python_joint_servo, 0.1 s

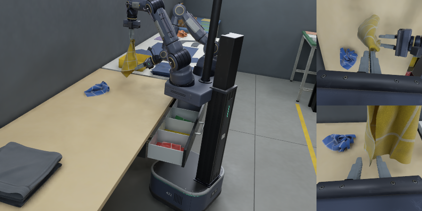R joints -31 59 5 120 21 -52 -28, 474 100 949, 76 42 -50, 48 -88 0, 32. L joints -20 37 0 66 -19 84 -46, 540 105 1151, 0 0 -100, -94 -35 0, 3. Torso joints 580. Base. Camera -880 1708 1633, 52 -74 -42, -79 -61 8
right.servo_j([-0.539, 1.027, 0.084, 2.089, 0.359, -0.906, -0.487])
right.gripper.move(0.032)
left.servo_j([-0.349, 0.650, 0.005, 1.156, -0.332, 1.466, -0.802])
left.gripper.move(0.003)
torso.move(0.580)
base.move(0.000, 0.000, 0.000)

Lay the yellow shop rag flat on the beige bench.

right.servo_j([-0.544, 1.042, 0.080, 2.076, 0.366, -0.917, -0.488])
right.gripper.move(0.022)
left.gripper.move(0.005)
